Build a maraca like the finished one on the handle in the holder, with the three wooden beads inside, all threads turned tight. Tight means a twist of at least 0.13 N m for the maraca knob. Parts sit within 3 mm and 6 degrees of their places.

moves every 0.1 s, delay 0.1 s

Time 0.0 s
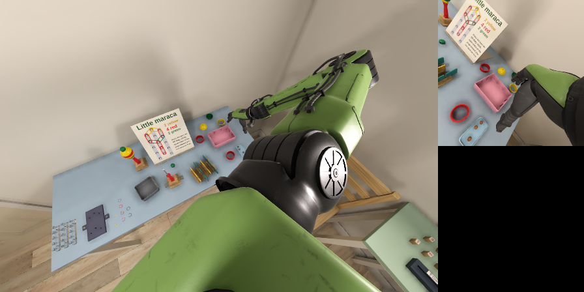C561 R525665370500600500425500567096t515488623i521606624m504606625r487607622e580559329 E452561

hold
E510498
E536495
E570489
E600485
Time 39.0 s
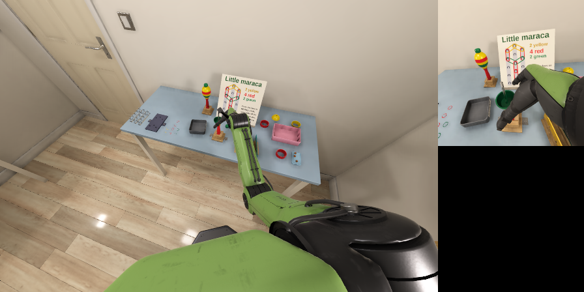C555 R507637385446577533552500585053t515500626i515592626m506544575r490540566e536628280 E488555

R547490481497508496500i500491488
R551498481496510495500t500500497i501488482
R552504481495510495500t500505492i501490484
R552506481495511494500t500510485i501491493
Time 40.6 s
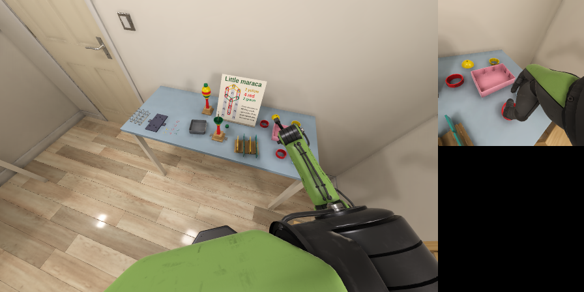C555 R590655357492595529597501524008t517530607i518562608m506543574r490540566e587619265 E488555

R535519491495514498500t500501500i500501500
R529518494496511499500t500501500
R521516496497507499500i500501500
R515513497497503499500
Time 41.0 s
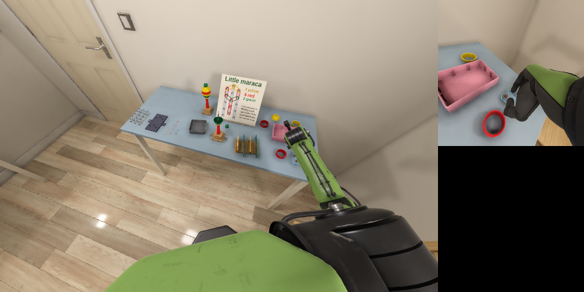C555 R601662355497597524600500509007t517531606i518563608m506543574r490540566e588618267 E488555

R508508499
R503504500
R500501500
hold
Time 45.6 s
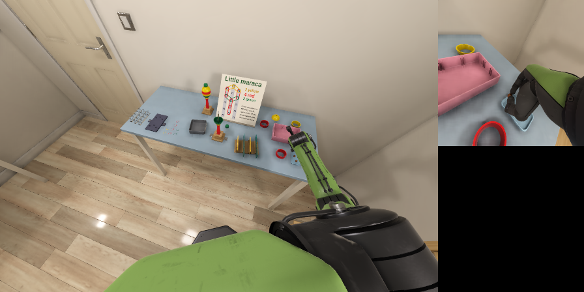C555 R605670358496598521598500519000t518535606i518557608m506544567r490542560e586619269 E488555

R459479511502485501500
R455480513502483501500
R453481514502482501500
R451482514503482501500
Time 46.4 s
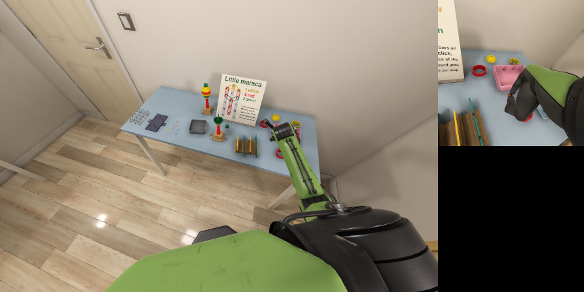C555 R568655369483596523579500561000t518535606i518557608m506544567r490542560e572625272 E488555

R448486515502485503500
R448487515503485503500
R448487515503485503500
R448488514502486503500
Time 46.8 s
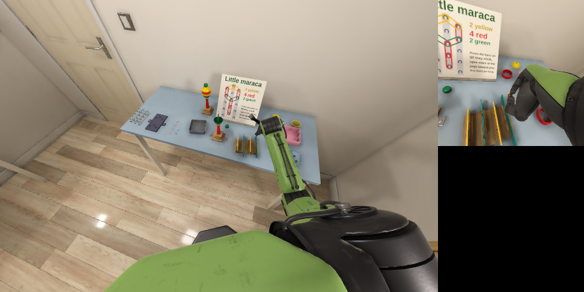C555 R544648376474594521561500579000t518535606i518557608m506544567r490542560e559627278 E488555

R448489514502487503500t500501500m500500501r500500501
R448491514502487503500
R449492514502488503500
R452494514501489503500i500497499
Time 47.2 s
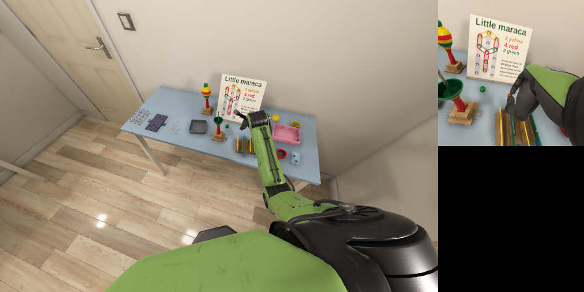C555 R526644381467593518548500588000t518535606i519557607m506543568r490542561e544627284 E488555

R457495512501490503500t500502499
R462498510501492503500
R468500509501493502500
R475501507501495502500
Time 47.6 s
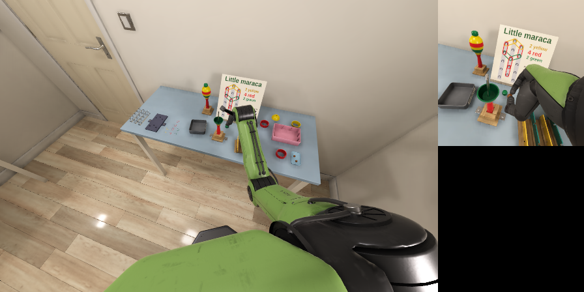C555 R509643386462591514536500593000t518535607i519556608m506543568r490542561e534624288 E488555

R482503505501496501500
R489503503
R495502501
R499501500
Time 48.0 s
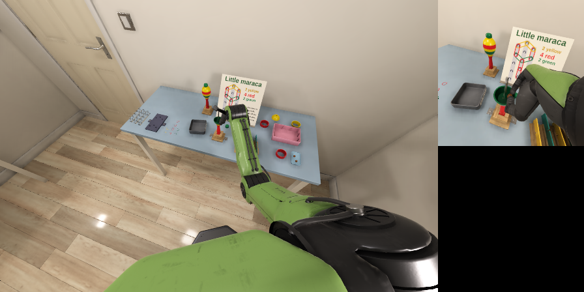C555 R502644388460591513531500595000t518535607i519556608m506543568r490542561e530623289 E488555

hold
hold
Ri500498499
R500499500t500501500i500499500
R500498500500500500500t500499500i500501500
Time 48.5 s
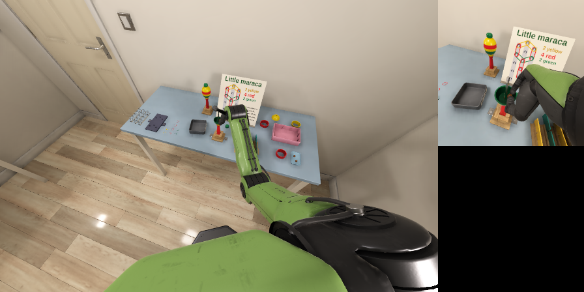C555 R502644388460591513531500595000t518535607i519556608m506543568r490542561e530623289 E488555

Rt500497501i500502500
Rt500496501i500504500
Rt500497500i499505500m500500502r500499502
Rt500499499m500500504r500499504
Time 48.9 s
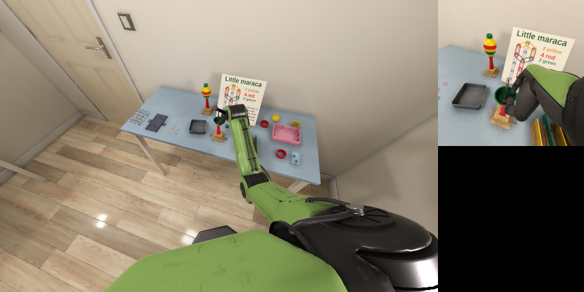C555 R502643388460591513531500595006t517531607i518560608m506543569r490541561e530623289 E488555

Rm500500505r500499504
Ri500501500m500500502
Rm500500502r500500502
R501498500
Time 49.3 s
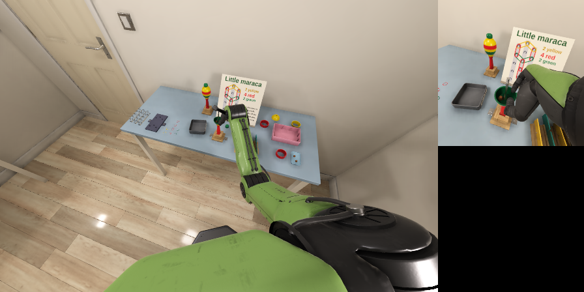C555 R502643388460591513531500595007t517531606i518563608m506543573r490540566e530623289 E488555

R505487498500502500500
R513477496500503500500
R527479491499505498500
R540488487498507496500
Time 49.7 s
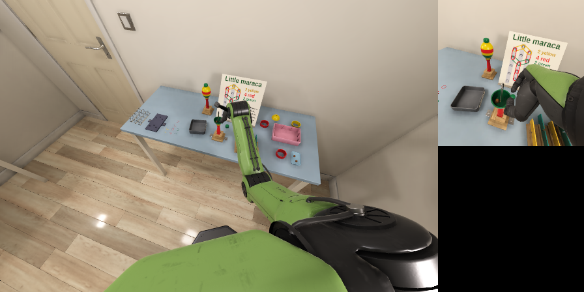C555 R510636385462591515536500593007t517531606i518563608m506543574r490540566e534623290 E488555

R548498484497508495500
R550503484497509494500
R551506483496509493500
R551507483496510493500
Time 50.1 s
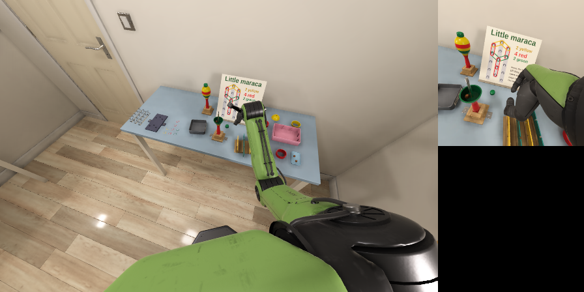C555 R531637378472595515548500588007t517531606i518563608m506543574r490540566e547625286 E488555

R551508484496510493500
R550510484496510493500
R550511484495511493500
R550512483494511493500
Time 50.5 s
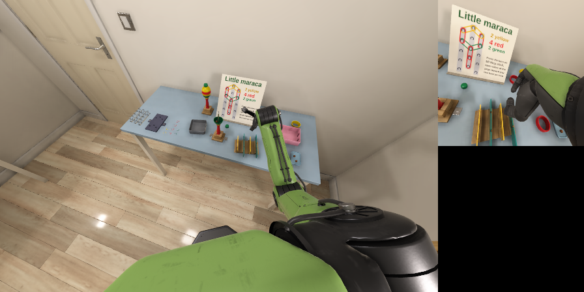C555 R549641372482598513559500581007t517531606i518563608m506543574r490540566e561625281 E488555

R550512483494511492500
R550513483493511492500
R550514484493511492500
R549516484493511493500
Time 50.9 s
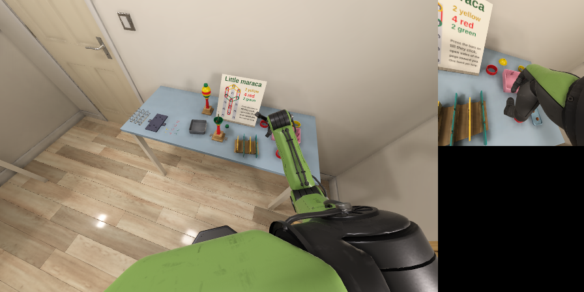C555 R573648364496600504573500569007t517531606i518563608m506543574r490540566e574623277 E488555

R548518483492510493500
R546519483491508492500
R542519484492505493500
R538519486492503493500
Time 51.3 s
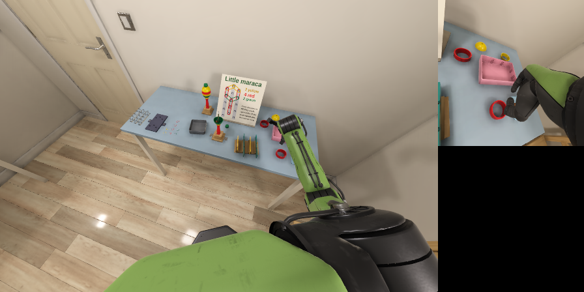C555 R591656357505600493579500561007t517531606i518563608m506543574r490540566e582619273 E488555

R531519488493500494500
R525518489494497495500
R517517491495495496500
R511513494497495497500
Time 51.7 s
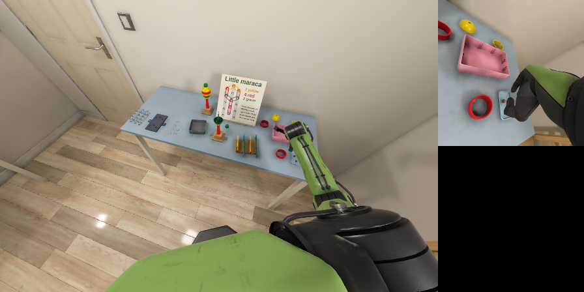C555 R600663353512598485576500564007t517531606i518563608m506543574r490540566e586618271 E488555

R506509497499496498500
R502504499
hold
R499500500500500500500
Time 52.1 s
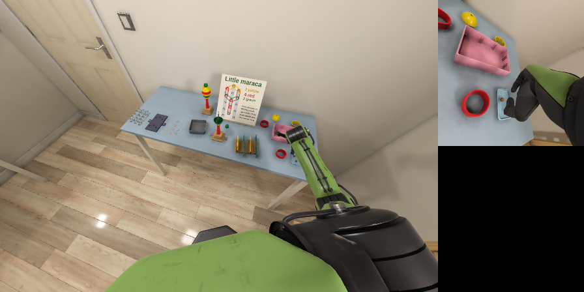C555 R602665352514598485575500566007t517531606i518563608m506543574r490540566e586618269 E488555

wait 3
R505508499
R510516499
R512522498499498500500
R509523499500495500500
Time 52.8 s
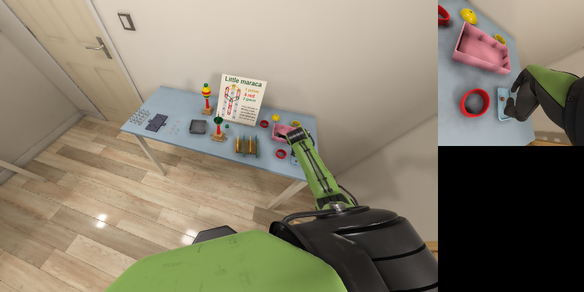C555 R605670352514598484574500567007t517531606i518563608m506543574r490540566e586619269 E488555

R505522499500493500500
R501518499500493500500
R500513500500494500500
R500509500500496500500
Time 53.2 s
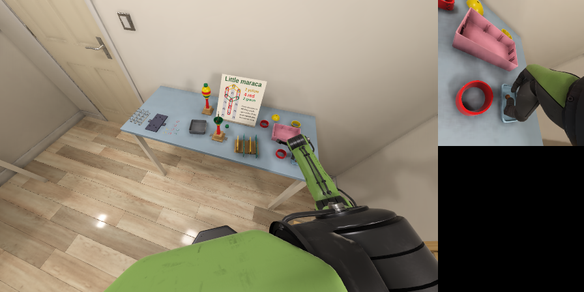C555 R606678352515598485568500573007t517531606i518563608m506543574r490540566e586620267 E488555

R500505500
hold
hold
Rt500504500i500496500
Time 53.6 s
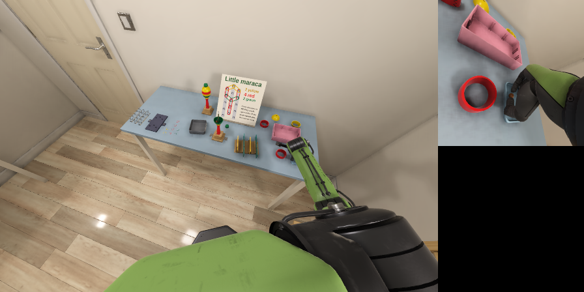C555 R606679352516598486566500575007t517532606i518563608m506543574r490540566e585620267 E488555

Rt500505500i500495500
Ri501495500
Ri501495500
Rt500498499i500499499
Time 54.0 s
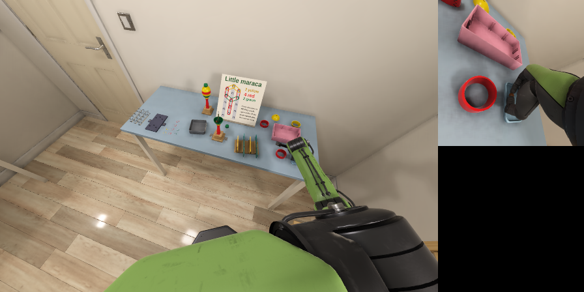C555 R606679352515598486566500575000t517535607i519558608m506543574r490540566e585620267 E488555

Rt500500498i500497498m500500498r500500498
Rt501502498m500500497r500500497
R500497500500501500500t501504499i501497499m500500497r500500497
R500494500500502500500m500500497r500500497
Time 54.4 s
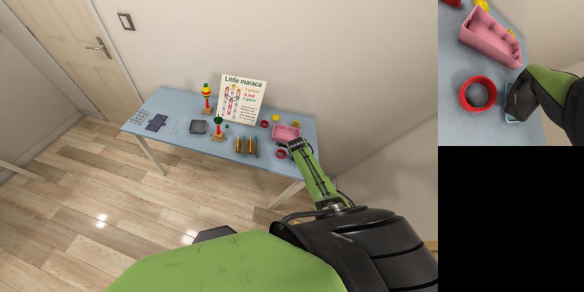C555 R606679352515598486567500574000t518535605i519557607m507543571r490541563e585620267 E488555

R500491500500503500500i500497499m500500497r500500497
R500490500500504500500m500500497r500500497
R500488500500505500500t500503499i500496499m500500497r500500497
R500487500500506500500m500500497
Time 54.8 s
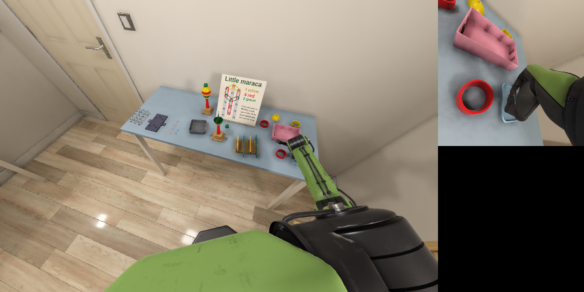C555 R606675352515598485572500570000t518535606i518557608m507543567r490541559e586619267 E488555

R500490500500504500500t500504498i501496498m500501498r500501498
R500495500500502500500
R500498500
hold
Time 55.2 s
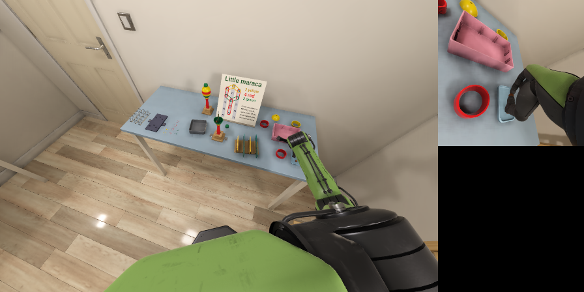C555 R606673352514598484574500568000t517535606i519557608m507544565r490542558e586619268 E488555

hold
hold
R489493503501498501500
R478486507502496502500
R466482511503493503500
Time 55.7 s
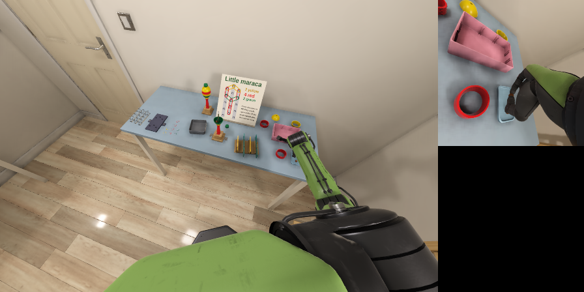C555 R602670353513598486572500570000t517535606i519557608m507544565r490542558e585619268 E488555

R458481514503490504500
R453482515503488504500
R452482517504488505500
R451483517504488505500
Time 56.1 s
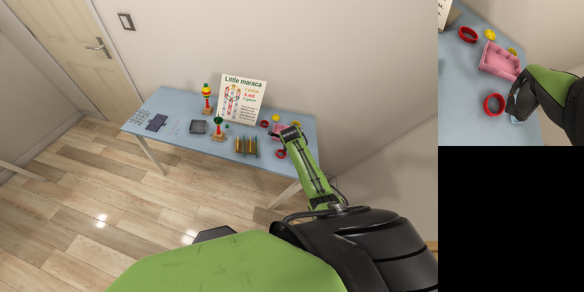C555 R584662360509599493560500580000t517535606i519557608m507544565r490542558e579622271 E488555

R450484516504489506500
R450484516504490506500
R450484517503490507500
R450485517503491507500
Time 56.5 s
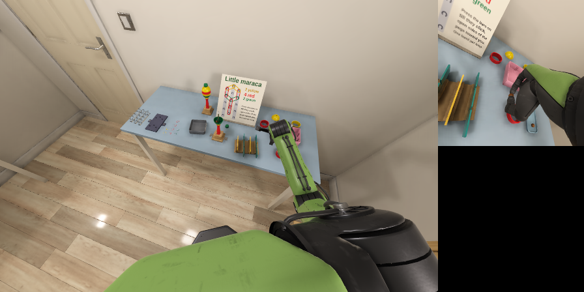C555 R563655367502600499547500588000t517535606i519557608m507544565r490542558e568625275 E488555

R450485517504491507500
R451486516504492508500
R450486516503493508500
R450486517503494509500
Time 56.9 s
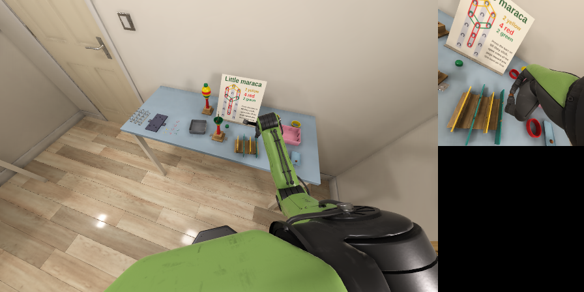C555 R543649374491600503537500593000t517535606i519557608m507544565r490542558e555626281 E488555

R450486517504495509500
R451487517504496510500
R452488516503497510500
R455490515503498510500
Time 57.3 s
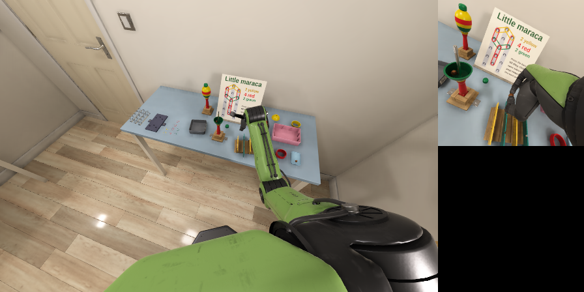C555 R525644380479598507531500595000t517535606i519557608m507544565r490542558e542625287 E488555

R459493513503499510500
R465496511504501510500
R470500509503501509500
R477504507502501507500
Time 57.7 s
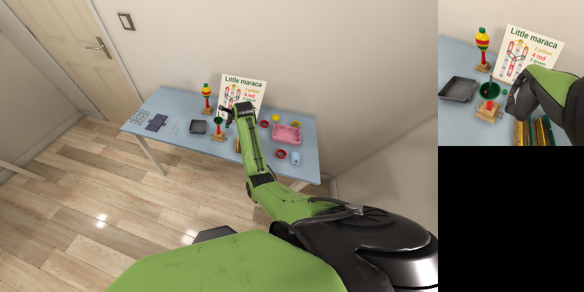C555 R507642386464593511531500595000t517535606i519557608m507544565r490542558e533623289 E488555

R483506505502501505500t501504499m500500499r500501499
R490506502
R496504501
R499501500500500500500
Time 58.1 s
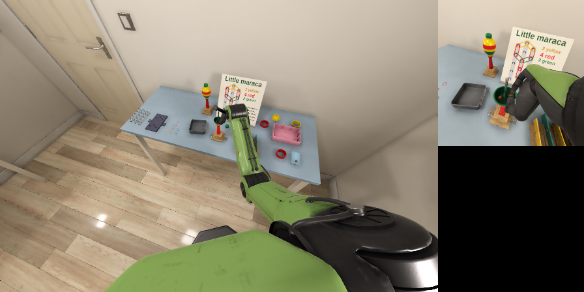C555 R502644388460591513531500595000t518535606i519557608m507544564r490542557e531623289 E488555

hold
hold
hold
Rt500502499i500498499
R500499500t499500500i500499500
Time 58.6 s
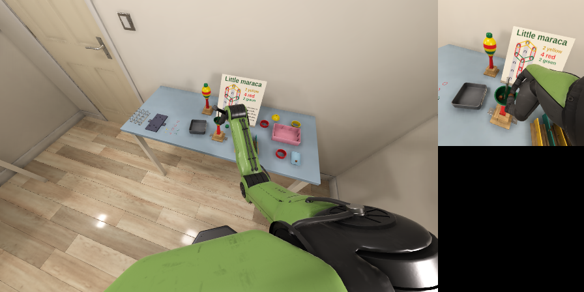C555 R502644388460591513531500595000t518535606i519557608m507544564r490543557e530623289 E488555

Rt500498500i500502500
R500498500t500497501i500503500
Rt501496501i500504500
Rt500497500i499504500m500500501r500500501
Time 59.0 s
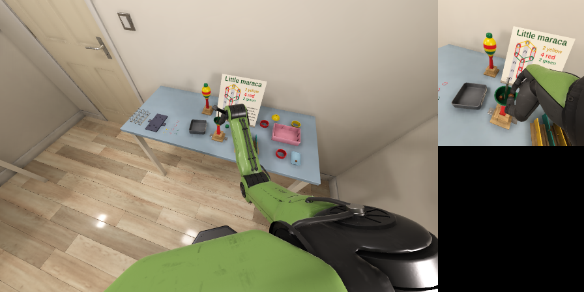C555 R502643388460591513531500595004t517533607i519559608m507544564r490543557e530623289 E488555

Rt500499499m500499505r500498505
Rm500500506r500499505
Rm500500506r500499506
Rm500500505r500499505
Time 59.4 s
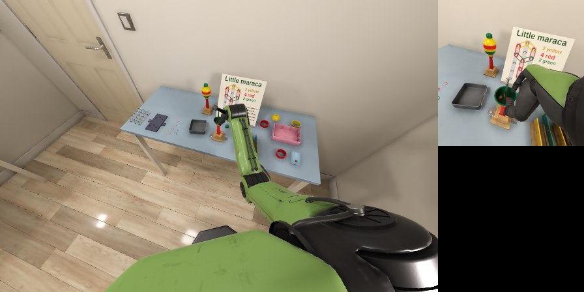C555 R502643388460591513531500595007t518531606i518563608m507544570r490541562e530623289 E488555

hold
R501498500
R506487498500501500500
R513477495500503500500m500500501
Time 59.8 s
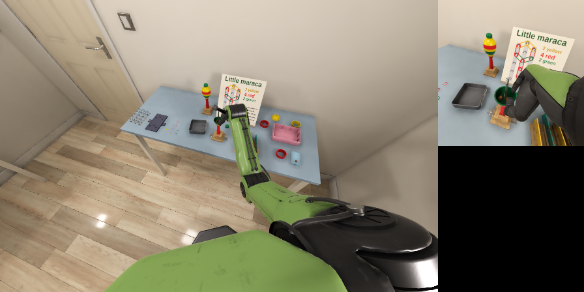C555 R502643388460591513531500595007t518531606i518563608m507543573r490540566e531623289 E488555

R527480488500507499500
R540490481499510499500
R548500476499512498500
R550504475499513498500
